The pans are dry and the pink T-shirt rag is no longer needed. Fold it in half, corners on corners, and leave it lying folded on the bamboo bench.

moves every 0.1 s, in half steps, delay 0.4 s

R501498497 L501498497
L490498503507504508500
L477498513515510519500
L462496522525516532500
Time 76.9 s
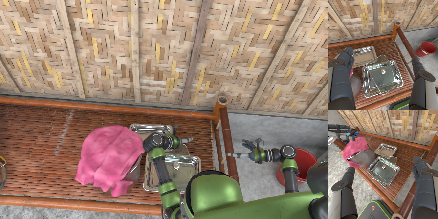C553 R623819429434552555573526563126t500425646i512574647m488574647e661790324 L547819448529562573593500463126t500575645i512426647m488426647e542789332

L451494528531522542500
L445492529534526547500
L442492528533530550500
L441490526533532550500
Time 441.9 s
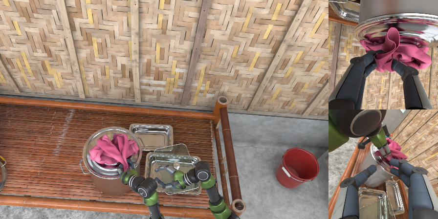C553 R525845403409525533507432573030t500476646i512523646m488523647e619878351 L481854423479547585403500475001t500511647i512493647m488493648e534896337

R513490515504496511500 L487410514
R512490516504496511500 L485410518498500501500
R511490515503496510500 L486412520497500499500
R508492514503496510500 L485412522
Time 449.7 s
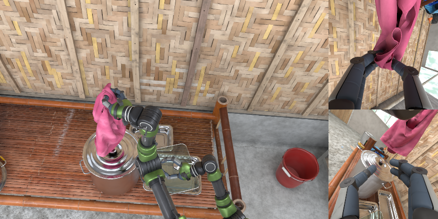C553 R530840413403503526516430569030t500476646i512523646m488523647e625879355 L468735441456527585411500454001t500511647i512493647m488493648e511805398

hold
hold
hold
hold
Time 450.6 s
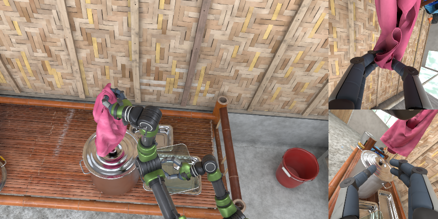C553 R530840413403503526516430569030t500476646i512523646m488523647e625879355 L468735441456527585411500454001t500511647i512493647m488493648e511805398

R523462501484498504500 L520498491505540501500
R526462501485498506500 L520500491505542501500
R524460502485498506500 L522500490505544501500
R525458504484496504500 L521500488505544501500
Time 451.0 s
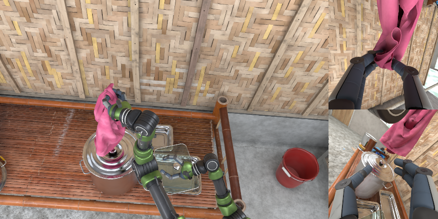C553 R533835413403504524516435574072t500455646i512544647m488544647e625878357 L471735441473524593404500472000t500511647i512493647m488493648e504807394

R525456504483496503500 L523500487504544500500
R526454506482496501500 L523500487503542501500
R527452507484496500500 L524498486500542500500
R527452510484494500500 L524498486500544500500
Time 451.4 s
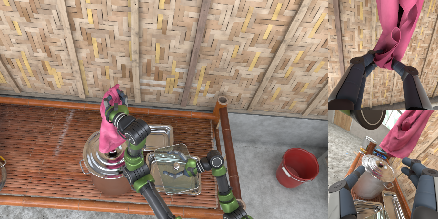C553 R536829413403503523517442580084t500449646i512550647m488550647e626876360 L474736440494522597400500494000t500510647i512493647m488493648e494809388

R525452511483494503500 L523498484500544500500
R524454514482496505500 L523500484502544499500
R524454514482498508500 L523500484500544500500
R525454516482498508500 L525500483500544500500
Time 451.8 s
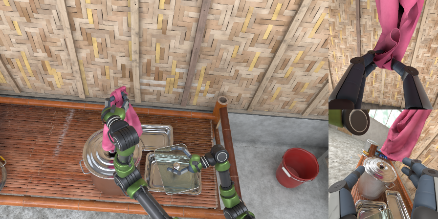C553 R541821415402506519514452586084t500449646i512550647m488550647e627872366 L479736438522521595403500522000t500510646i512493648m488493648e486809381

R525454516483498507500 L525500483500544500500
R523456517482496505500 L526500485502542499500
R521456516483494503500 L527500487502542499500
R519458517483494503500 L525502488502542499500
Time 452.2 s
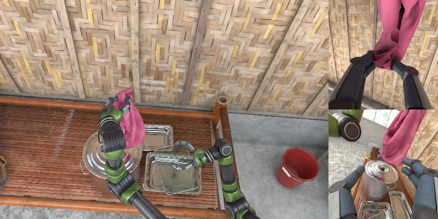C553 R545813418402504517514462591084t500449646i512550646m488550647e628867370 L484736436546521586412500547000t500510646i512493648m488493648e479810375

R519460517483494503500 L524502486501544502500
R517462518481494504500 L524500486501544502500
R516464516481494504500 L524500486500542500500
R513466515483496503500 L523500487500542500500
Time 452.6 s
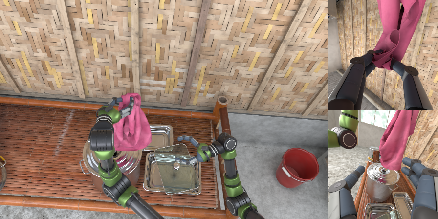C553 R548807421401504514512471595084t500449646i512550646m488550647e629862375 L488737434564521574424500565000t500509646i512492648m488493648e476810372

R512470514485496502500 L521502488502542499500
R511474515485496502500 L521502488502542499500
R508476514485496502500 L521502488502542499500
R508478514485496502500 L519500489500542500500
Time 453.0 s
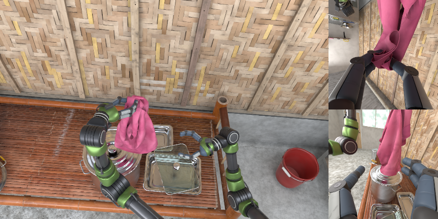C553 R550801424401504510509482598084t500449646i512550646m488550647e630857379 L492738432580521556443500582000t500509646i512492648m488493648e475808371

R507480512485496502500 L519500489500542500500
R506484510485496502500 L517500490500542500500
R503486510488498502500 L516502491500536500500t500470482
R502488508491498500500 L514500492500528500500
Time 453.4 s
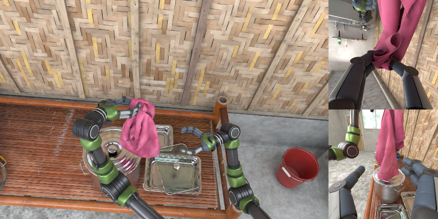C553 R551796427400504507507492599084t500449646i512550646m488550647e630853382 L496738429593521531469500595000t500509645i512492648m488492648e476805372

L509500492500516500500
L506498494
L502498496501502502500
hold
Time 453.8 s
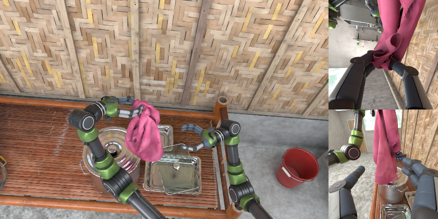C553 R552794429400503505505499600084t500449646i512550646m488550647e630851384 L498739428597520512487500599000t500508645i512492648m488492648e478801374

hold
hold
hold
R502498496
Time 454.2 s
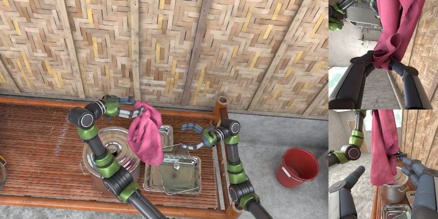C553 R552794429400504505505500600084t500449646i512550646m488550647e630850384 L498739427597521509491500600000t500508645i512492648m488492648e479800374

hold
hold
hold
hold
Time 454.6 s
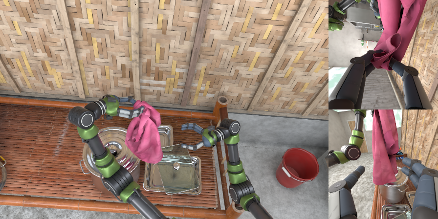C553 R552794429400504505505500600084t500449646i512550646m488550647e630850384 L498739428597521509491500600000t500508645i512492648m488492648e479800374

hold
hold
hold
hold
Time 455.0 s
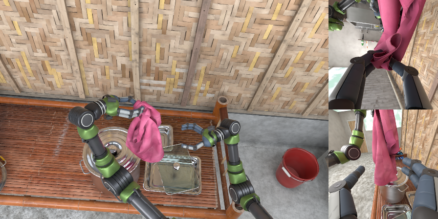C553 R552794429400504505505500600084t500449646i512550646m488550647e630850384 L498739428597521509491500600000t500508645i512492648m488492648e479800374

hold
hold
hold
hold
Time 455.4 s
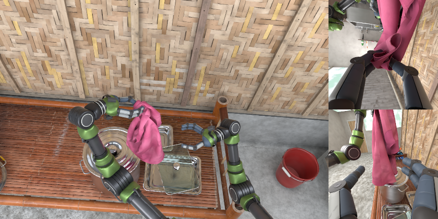C553 R552794429400504505505500600084t500449646i512550646m488550647e630850384 L498739428597521509491500600000t500508645i512492648m488492648e479800374

hold
hold
hold
hold
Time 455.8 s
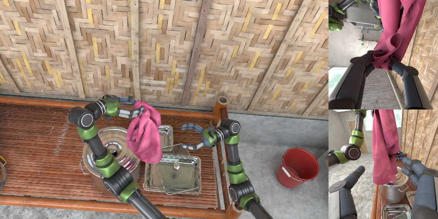C553 R552794429400504505505500600084t500449646i512550646m488550647e630850384 L498739428597521509491500600000t500508645i512492648m488492648e479800374

hold
R504498500509498504500t500501500i500498500m500499500 L506496494499504498500
R505500501520496507500t500509500i500490500m500491500 L508496493501508497500
R506500503532496512500t500511500i500488500m500489500 L511496491501512497500
R506500503537496513500t500511500i500488500m500489500 L511496491501512497500
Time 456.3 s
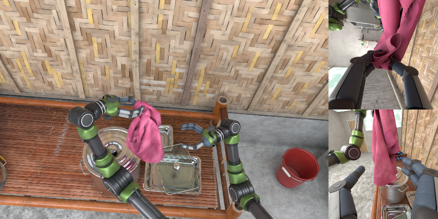C553 R552794429400504505505500600084t500449646i512550646m488550647e630850384 L498739428597521509491500600000t500508645i512492648m488492648e479800374

R506500503540498514500t500512500i500488500m500488500 L512496489501512497500
R508502502540500514500t500512500i500489500m500488500 L512496489501514497500
R505502501539504517500t500504499i500497500m500497499 L510498490501514497500
R505502501539506517500t500514497i500489498m500489498 L510498490501514497500
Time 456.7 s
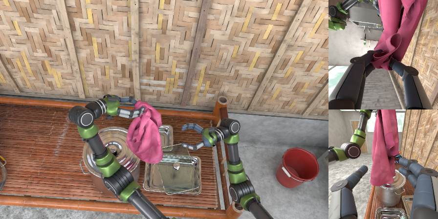C553 R552794430400498503503485599064t500459646i512539647m488540647e631850385 L499739427598519504496500600000t500508645i512492648m488492648e479800375

R504502502539506517500t500504499i500497499m500497499 L511498491501512497500
R503502505540504514500t500512497i500491498m500490498 L510496490499512498500
R503502505540504514500t500496501i500502501m500501501 L511496491499512498500
R502502503539504512500 L510496490499512498500
